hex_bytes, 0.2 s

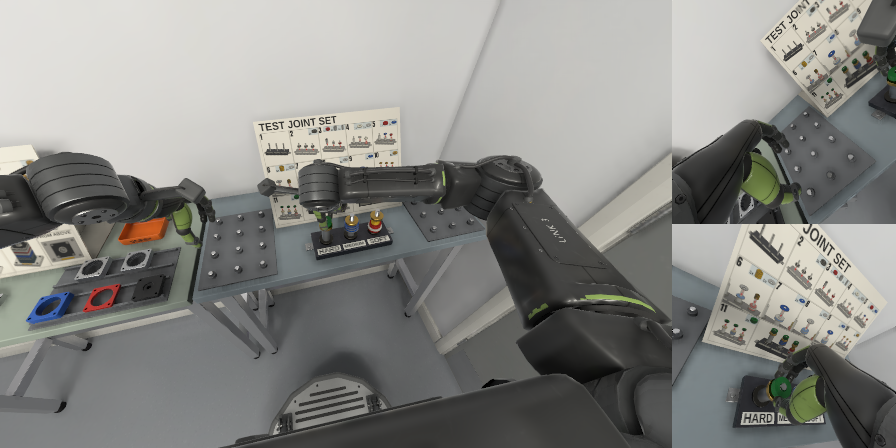R -27 425 392, 0 100 1, 14 -1 99, 21, tips 12 29 124, 26 64 125, 5 67 125, -10 43 56, -22 42 51. L -279 358 305, 1 100 1, 9 1 -100, 53, tips 15 -13 124, 24 -81 126, 6 -81 125, -10 -40 66, -21 -39 59. Base. Head -10 48. Camera 1327, 0 75 67, 100 0 0

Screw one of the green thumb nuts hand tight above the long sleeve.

8197F18087FE80577DEEB800800800800800800800800800800800800800800800800800800800800800718800800800800800800800800800800800800800800800800800800800800
